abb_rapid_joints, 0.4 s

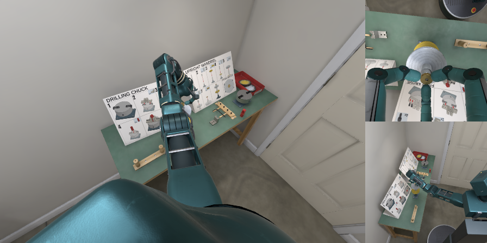R joints -57 62 48 -42 -106 -102, 452 442 266, 0 0 -100, -83 56 0, 22, tips 0 -20 135, 16 9 135, -17 10 135. Torso joints 717. Base. Head 46 52. Camera 82 54 825, 42 44 -79, 72 -69 0
MoveAbsJ [-56.9,61.6,48.4,-42.0,-106.0,-102.3], vmax, fine, tool0;
g_MoveTo 22.2;
Set_thumb [0.0,-19.6,135.2];
Set_index [16.2,9.3,135.4];
Set_middle [-17.2,9.9,135.3];
Set_torso [717.3];
Set_base [0.0,0.0,0.0];
Set_head [46.2,52.3];

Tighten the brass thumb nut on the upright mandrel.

MoveAbsJ [-54.3,50.0,73.9,-24.2,-90.7,-148.2], vmax, fine, tool0;
g_MoveTo 22.4;
Set_thumb [0.0,-17.9,136.2];
Set_index [15.7,8.9,136.4];
Set_middle [-17.3,9.9,136.3];
